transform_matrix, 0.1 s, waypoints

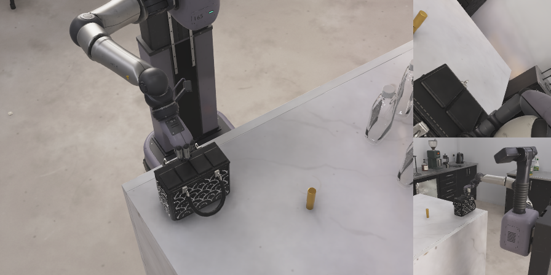R 603 -332 1111, 8 0 -100, 100 -1 8, 0, tips 12 31 104, 14 42 105, 5 37 62, -8 34 55. Camera 1461 -714 2324, -56 29 -77, 51 86 -5
matrix: 0.013 0.996 0.083 0.603 1.000 -0.012 -0.001 -0.332 0.000 0.083 -0.997 1.111; gripper: 0.000; thumb: 0.012 0.031 0.104; index: 0.014 0.042 0.105; middle: 0.005 0.037 0.062; ring: -0.008 0.034 0.055

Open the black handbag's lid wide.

matrix: 0.013 0.997 0.076 0.603 1.000 -0.012 -0.006 -0.332 -0.005 0.076 -0.997 1.113; thumb: 0.014 0.043 0.100; index: 0.016 0.035 0.101; middle: 0.005 0.037 0.058; ring: -0.008 0.034 0.052
